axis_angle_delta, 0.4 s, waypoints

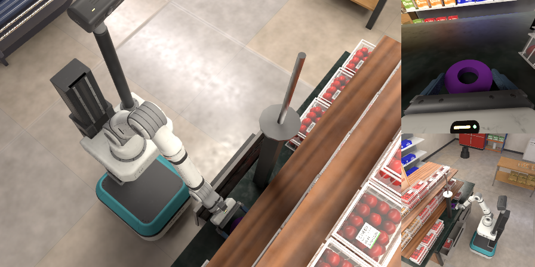R 691 0 581, 92 1 -40, 1 -100 0, 110. Camera 799 -316 2032, -30 33 -90, 77 63 -3

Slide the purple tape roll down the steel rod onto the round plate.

position: 0.3 0.0 0.1; gripper: 10.0
